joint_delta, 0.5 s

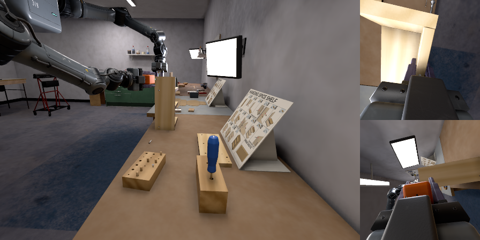R joints 30 39 -83 105 31 -6 128, 496 0 1173, 74 67 -4, -1 -4 -100, 46. L joints 95 40 -121 79 -55 24 29, 546 267 1138, -6 -29 -96, -97 23 0, 22. Torso joints 685. Base. Camera 487 -873 1227, 16 95 -28, 99 -17 2

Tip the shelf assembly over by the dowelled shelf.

R502481503491498490495490 L499495504504500499506478 B500500500
